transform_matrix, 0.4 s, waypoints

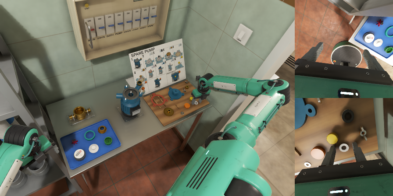R 317 -725 25, 1 0 -100, -50 -87 0, 47. L 609 155 205, 0 0 -100, 0 -100 0, 110. Base. Camera 155 158 996, 34 -54 -77, -78 -62 9
right matrix: 0.866 -0.500 0.005 0.317 -0.500 -0.866 -0.002 -0.725 0.006 -0.001 -1.000 0.025; gripper: 0.047
left matrix: 1.000 0.000 -0.002 0.609 0.000 -1.000 0.002 0.155 -0.002 -0.002 -1.000 0.205; gripper: 0.110
base: 0.000 0.000 0.000

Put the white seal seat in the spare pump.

right matrix: 0.866 -0.500 0.005 0.317 -0.500 -0.866 -0.003 -0.725 0.006 -0.001 -1.000 0.023; gripper: 0.024
left matrix: 1.000 0.000 -0.002 0.608 0.000 -1.000 0.002 0.155 -0.002 -0.002 -1.000 0.205
